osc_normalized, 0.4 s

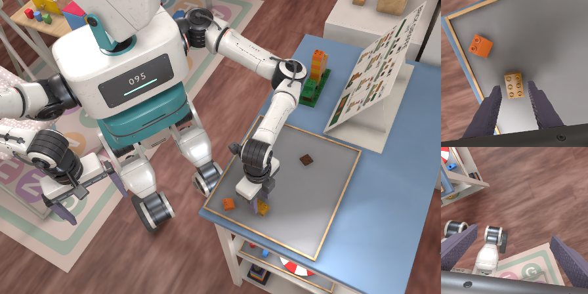R 369 -241 990, 0 0 -100, 0 -100 0, 128. L 510 144 816, 0 0 -100, -34 94 0, 46. Camera 932 -99 1829, -53 20 -82, 50 86 -11

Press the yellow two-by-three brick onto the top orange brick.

[0.000, 0.000, 0.000, 0.000, 0.000, 0.000, -1.00, 0.002, -0.002, -0.163, 0.000, 0.000, 0.000, 0.90]
